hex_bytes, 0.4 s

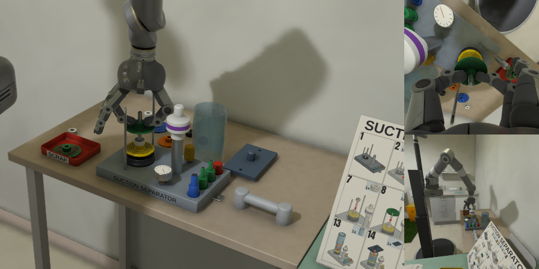R -117 651 1258, -4 100 0, -100 -4 -2, 17, tips 0 -22 158, 30 95 176, 0 18 160, -30 95 176. Base. Camera 782, 3 47 88, 100 -6 0

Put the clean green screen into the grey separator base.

7FC7F6956800800800FB4800800800800800800800800800800800800800800800
